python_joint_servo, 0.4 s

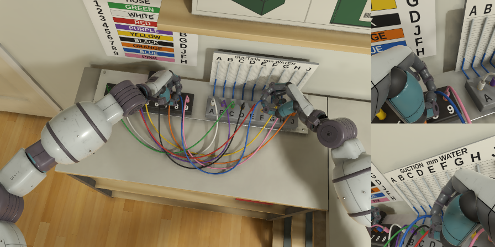R joints 113 50 -76 80 113 -35 31, 941 -179 141, -1 83 -56, 100 1 0, 0, tips 22 50 134, 28 66 137, 9 56 78. L joints 120 41 -86 83 75 -46 57, 945 104 77, 0 -47 -88, -100 -1 0, 0, tips 23 -48 133, 29 -66 136, 9 -55 86. Torso joints 292. Base. Camera 478 -9 1094, 34 6 -94, 16 -99 -1
right.servo_j([1.968, 0.874, -1.326, 1.395, 1.977, -0.608, 0.548])
right.gripper.move(0.000)
right.move_thumb(0.022, 0.050, 0.134)
right.move_index(0.028, 0.066, 0.137)
right.move_middle(0.009, 0.056, 0.078)
left.servo_j([2.097, 0.714, -1.501, 1.457, 1.314, -0.801, 0.996])
left.gripper.move(0.000)
left.move_thumb(0.023, -0.048, 0.133)
left.move_index(0.029, -0.066, 0.136)
left.move_middle(0.009, -0.055, 0.086)
torso.move(0.292)
base.move(0.000, 0.000, 0.000)

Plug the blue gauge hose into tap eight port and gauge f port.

right.servo_j([1.967, 0.869, -1.326, 1.386, 1.979, -0.611, 0.545])
right.move_thumb(0.026, 0.062, 0.127)
right.move_index(0.030, 0.055, 0.130)
left.servo_j([2.076, 0.709, -1.504, 1.443, 1.306, -0.787, 0.989])
left.move_thumb(0.026, -0.061, 0.127)
left.move_index(0.030, -0.055, 0.130)
